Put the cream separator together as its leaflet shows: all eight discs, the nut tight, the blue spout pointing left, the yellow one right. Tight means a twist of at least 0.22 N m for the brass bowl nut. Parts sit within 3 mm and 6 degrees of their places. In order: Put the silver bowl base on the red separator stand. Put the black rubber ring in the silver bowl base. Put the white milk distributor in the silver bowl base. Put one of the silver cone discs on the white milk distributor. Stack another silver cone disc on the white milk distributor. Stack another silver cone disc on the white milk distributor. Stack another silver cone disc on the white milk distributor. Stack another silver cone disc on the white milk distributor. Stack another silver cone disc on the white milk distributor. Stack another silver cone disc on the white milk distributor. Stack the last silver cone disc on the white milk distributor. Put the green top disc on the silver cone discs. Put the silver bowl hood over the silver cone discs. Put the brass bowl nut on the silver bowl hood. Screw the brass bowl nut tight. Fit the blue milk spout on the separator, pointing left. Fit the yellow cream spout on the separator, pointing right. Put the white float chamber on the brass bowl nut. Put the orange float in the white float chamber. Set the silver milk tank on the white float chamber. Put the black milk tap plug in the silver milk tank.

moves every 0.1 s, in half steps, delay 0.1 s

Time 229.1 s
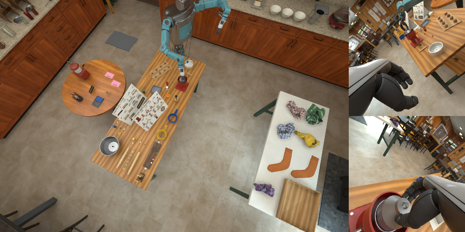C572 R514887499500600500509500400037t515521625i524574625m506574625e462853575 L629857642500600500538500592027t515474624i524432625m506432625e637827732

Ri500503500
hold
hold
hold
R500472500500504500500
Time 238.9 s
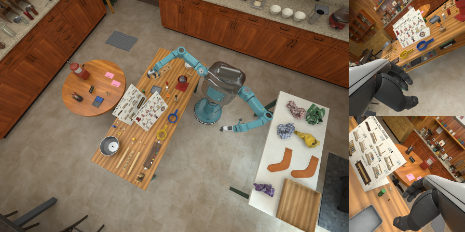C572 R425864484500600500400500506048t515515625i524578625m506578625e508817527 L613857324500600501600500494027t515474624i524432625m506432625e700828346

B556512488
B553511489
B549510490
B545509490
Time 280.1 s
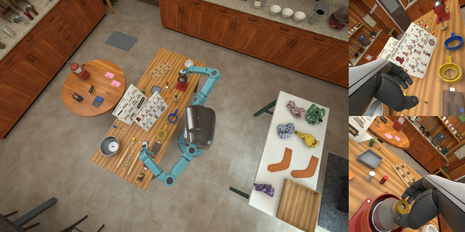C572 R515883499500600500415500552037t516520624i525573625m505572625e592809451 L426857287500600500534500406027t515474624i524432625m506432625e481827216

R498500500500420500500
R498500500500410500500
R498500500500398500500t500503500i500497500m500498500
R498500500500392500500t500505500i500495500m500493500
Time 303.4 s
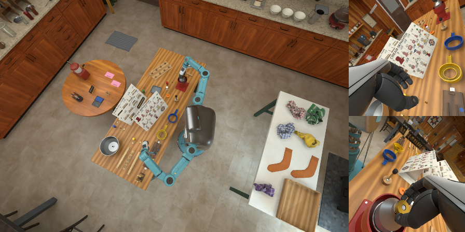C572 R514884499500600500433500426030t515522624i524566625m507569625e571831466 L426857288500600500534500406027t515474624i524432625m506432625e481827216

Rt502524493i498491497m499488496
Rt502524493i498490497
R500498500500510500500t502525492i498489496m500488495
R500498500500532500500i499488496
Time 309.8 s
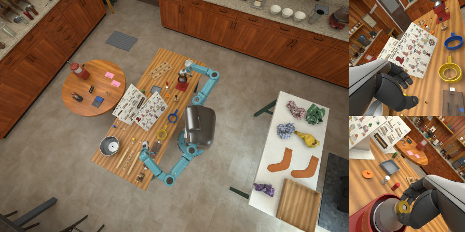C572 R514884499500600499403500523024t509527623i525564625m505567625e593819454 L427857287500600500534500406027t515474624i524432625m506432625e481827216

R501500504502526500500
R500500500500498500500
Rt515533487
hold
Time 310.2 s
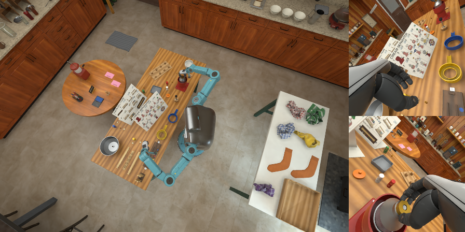C572 R514884499500600500406500535023t508527623i525564625m506567625e593815452 L426857287500600500534500406027t515474624i524432625m506432625e481827216

hold
hold
Rt513530490m499484494
Rt506514496i498493498m500493497
Rt500499500i500501500m501500500
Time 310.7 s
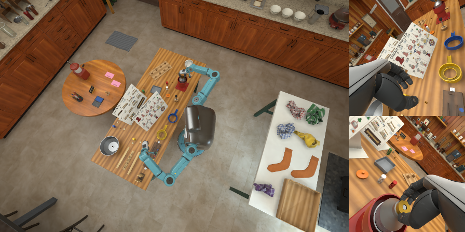C572 R514884499500600499405500532024t510526624i525564625m505567625e593816453 L427857288500600500534500406027t515474624i524432625m506432625e481827216

Rm501501500
Rt501499500i500502500m500502500
R502502500500502500500t501499500i500502500m500502500
Rt501497500i500504500m500504500
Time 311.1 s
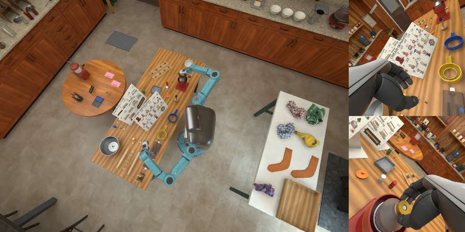C572 R514884499500600499405500532029t509524624i525566625m506569625e593816453 L426857288500600500534500406027t515474624i524432625m506432625e481827216

R500500500t503492500i499509500m500508500
Rt504494500i499509500m500506500
Ri499505500m500503500
Rt503500500
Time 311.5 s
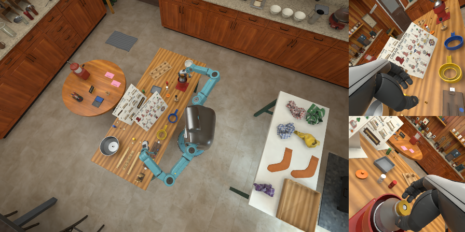C572 R514884499500600499406500533043t513518624i524575625m506576625e593816453 L426857288500600500534500406027t515474624i524432625m506432625e481827216

Rm500499500
Rt501501501
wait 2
R495506478500486500500t500495500i500504500m500505500
R489512456500472500500t500490500i500510500m500511500
R486516443500466500500t501485500i500515500m500515500
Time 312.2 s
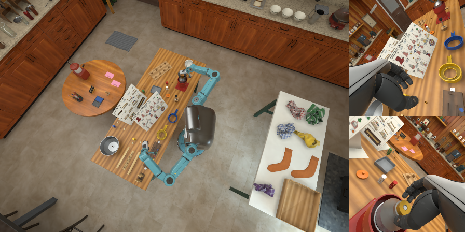C572 R514884497500600499404500529043t515518624i524576625m506576625e594816453 L426857288500600500534500406027t515474624i524432625m506432625e481827216

R482516440500464500500t501482500i500516500m500517500
R483518438500462500500t501483500i500518500m500517500
R483518438500460500500t500484498i499512500m500516500
R485518436500460500500
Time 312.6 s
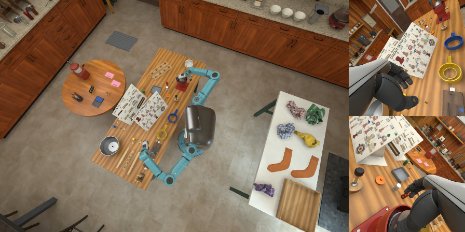C572 R510888485500600500400500504083t515498625i524596625m506596625e594820453 L426857288500600500534500406027t515474624i524432625m506432625e481827216

R483516436498462500500i500504499
R483518438498462500500
R483518438500462500500
R485518438500460502500
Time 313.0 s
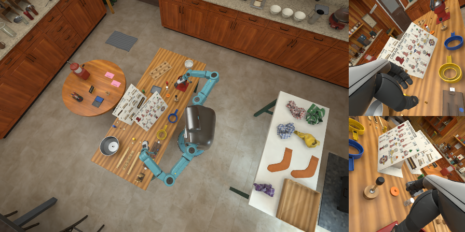C572 R507892471500600500403500475096t515488623i524605624m506606625e593823455 L427857287500600500534500406027t515474624i524432625m506432625e481827216

R485518436500460500500
R483516438500462500500
R483516438498462500500
R483518438498462500500
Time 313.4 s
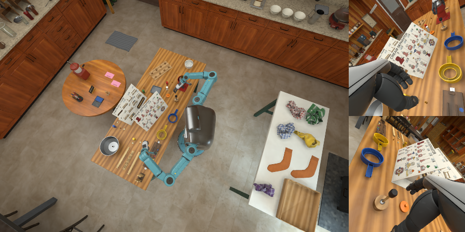C572 R503895458500600500414500449096t515488623i524605624m506606625e588825458 L427857288500600500534500406027t515474624i524432625m506432625e481827216

R483518436500462500500
R485518436500462500500
R485516438500462500500
R483518438500462500500
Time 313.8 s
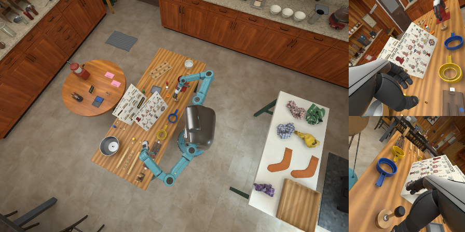C572 R500899445500600500432500427096t515488623i524605624m506606625e581827462 L426857288500600500534500406027t515474624i524432625m506432625e481827216

R483518438500462500500
R485518436500462500500
R485516438500462500500
R483516438500462500500
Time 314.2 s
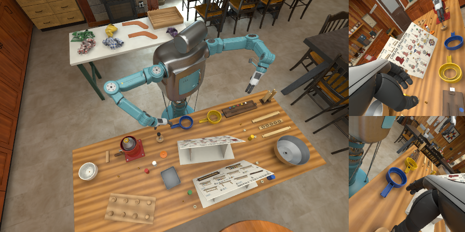C561 R477769381500600500595500531096t515488623i524605624m506606625e401697409 L629723433500600500543500590027t515474624i524432625m506432625e641694522

R556518531500460500500
R557518533502460499500
R556518531502462499500
R556518531500462500500
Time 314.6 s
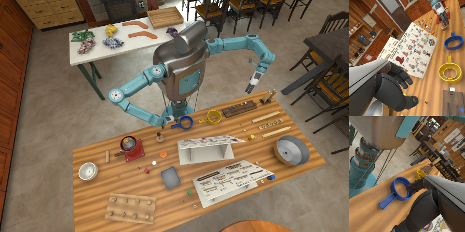C561 R489773388500600500582500557096t515488623i524605624m506606625e409702397 L629723433500600500543500590027t515474624i524432625m506432625e641694522

R555518533500462500500
R555518533499462498500e566524451
R555520533499462498500e572520452
R556520531500462500500
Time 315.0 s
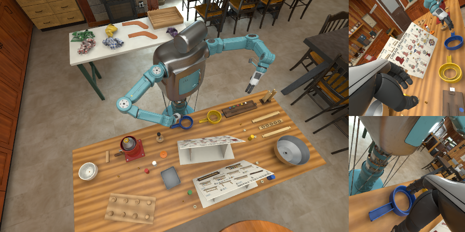C561 R501777395500600500563500577096t515488623i524605624m506606625e422708386 L629723433500600500543500590027t515474624i524432625m506432625e641694522

R556520531500462500500
R555520533500462500500
R553522534500462500500
R550526528500464500500
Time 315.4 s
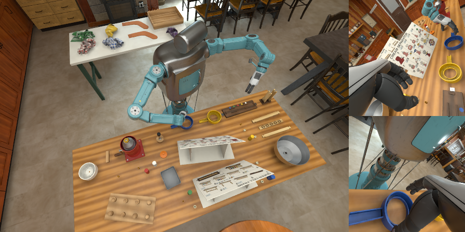C561 R513781402500600500539500592096t515488623i524605624m506606625e439713378 L629723433500600500543500590027t515474624i524432625m506432625e641694522

R542526524500470500500
R525516515500482500500
hold
hold
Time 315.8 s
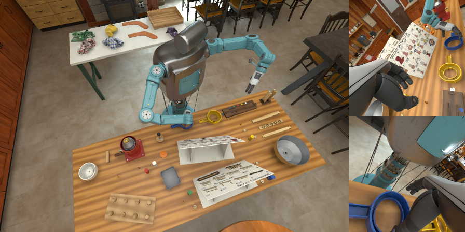C561 R521786407500600500519500598096t515488623i524605624m506606625e453718375 L629723433500600500543500590027t515474624i524432625m506432625e641694522

hold
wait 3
Ri500501500
Rt500497499i499505498m500502499
Rt499489495i499513493m499509495
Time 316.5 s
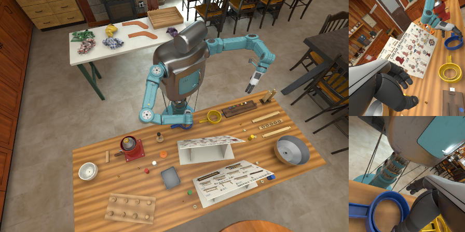C561 R521786407500600500519500598096t515488623i524607624m506606625e453718375 L629723433500600500543500590027t515474624i524432625m506432625e641694522

Rt499483491i498517490m499513492
Rt501480486i498520485m498519487
Rt500486488i498515487m498513490
Rt501492493i499509491m499511491
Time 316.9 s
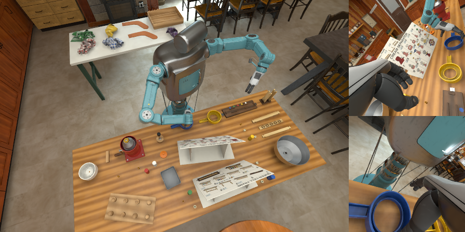C561 R521786407500600500519500598096t515471613i522624614m505623615e453718375 L629723433500600500543500590027t515474624i524432625m506432625e641694522

Ri500504495
Rt500498498
R500504500t500504503i500494504m500497503
R500518500t500506505m500495505
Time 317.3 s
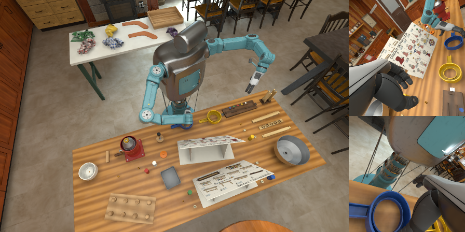C561 R521786407500600500519500598096t515464607i521630607m504630609e453718375 L629723433500600500543500590027t515474624i524432625m506432625e641694522

R498536501t500505504m500495504e505510501
R498552501t500503503i500497503m500496503e509516504
R500558500t500500499i500499500m500499500
R498550501t500499499i500499501m500499501
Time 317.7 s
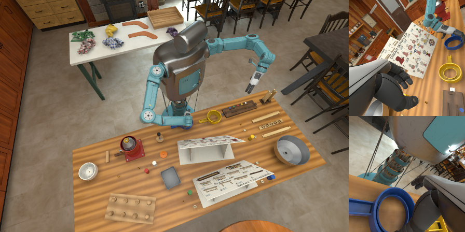C561 R521794407499600500519500598096t515470612i521623612m504624614e454720375 L629723433500600500543500590027t515474624i524432625m506432625e641694522

R498536501t500500499i500499501m500499501
R500518500t500505503i500496502m500497501
Rt500500501i500500501m500499500
Rt500501500i500499500m500499500
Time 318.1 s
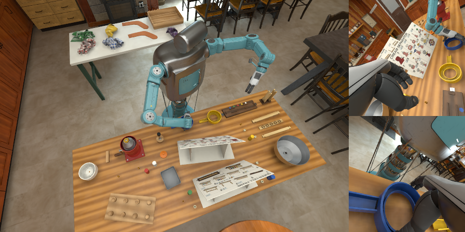C561 R521801407500600500519500598096t515471612i521621614m504622614e456724376 L629723433500600500543500590027t515474624i524432625m506432625e641694522

Rt500503502i500497502m500498501
Rt500503502i500496503m500496504
Rt500507505i500492506m500491507
Rt500508505i500490507m500490508
Rt500508505i500489507m500489507
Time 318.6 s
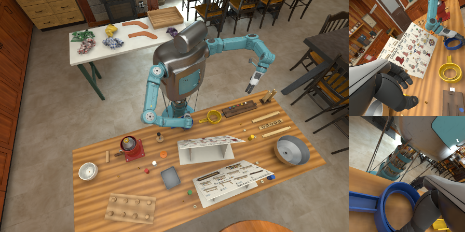C561 R521801407500600500519500598096t516474615i521617617m504618618e456724376 L629723433500600500543500590027t515474624i524432625m506432625e641694522

Rt500501502i500501500m500495503
Rt500497498i500495502m500499500
Rt500502500i500491503m500499499
Rt500504500
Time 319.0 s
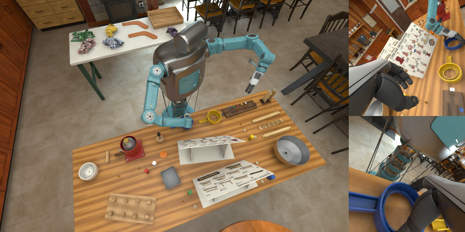C561 R521800407500600501519499598096t516476618i521614620m504610624e456724376 L629723433500600500543500590027t515474624i524432625m506432625e641694522

Rt500507502m500497501
hold
Ri500493503m500497501
Rt499505502i500492503
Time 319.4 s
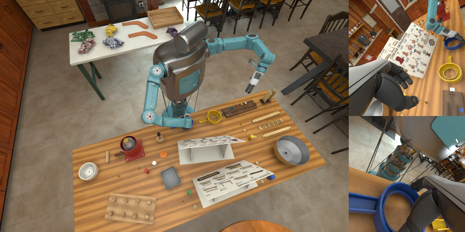C561 R521800407500600501519499598096t516479618i521612621m504609624e456724376 L629723433500600500543500590027t515474624i524432625m506432625e641694522

Rt499506502i500491504m500497501
hold
Rt500507503i500489504m500496501
R492494495497504499500
R481480488497516499500t500509503i499487504m500495501
R470464481500528500500
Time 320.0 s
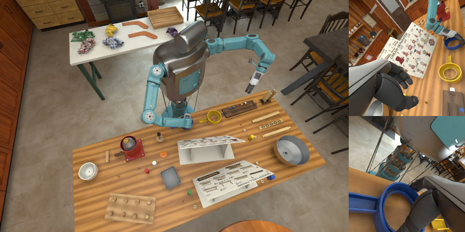C561 R520800407500600500520500598096t516480619i521612621m504609624e455724376 L629723433500600500543500590027t515474624i524432625m506432625e641694522

R461454477500534500500t499510503i499486505m500494501
R458450476500536500500
R455448476500536500500
R457448475500538500500
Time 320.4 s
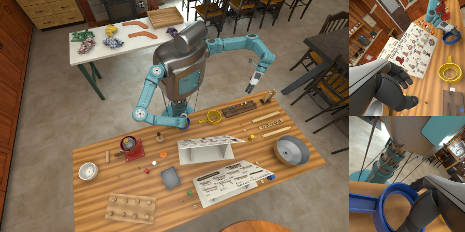C561 R513791402500600500541500591096t516481619i521613621m504609624e440717378 L629723433500600500543500590027t515474624i524432625m506432625e641694522

R457450475500538500500
R457452475500538500500
R457452475501536502500
R457454475503536501500
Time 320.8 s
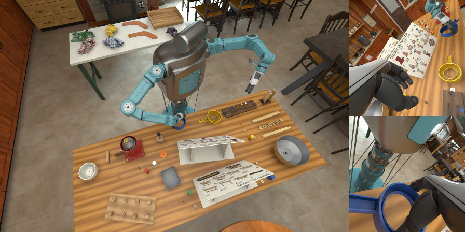C561 R503780397500600499565500576096t516481619i521613621m504609624e424709385 L629723433499600500543500590027t515474624i524432625m506432625e641694522

R457458475500538500500
R457464475500538500500
R457466475500536500500
R457468475500536500500
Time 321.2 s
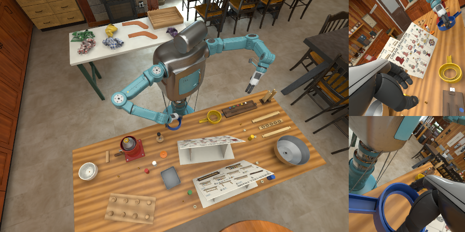C561 R494771392500600500583500555096t516481619i521613621m504609624e411703395 L629723433500600500543500590027t515474624i524432625m506432625e641694522

R457472475500538500500
R457474475500538500500e461482556
R457474475501536502500e468488552
R457474475501536502500
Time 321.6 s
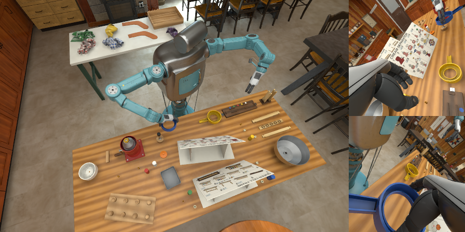C561 R485765386500600500595500531096t516481619i521613621m504609624e402697407 L629723433500600500543500590027t515474624i524432625m506432625e641694522

R456476473500538500500t498508502m501493501
R455476476500538500500
R457474475500538500500
R457474475500538500500
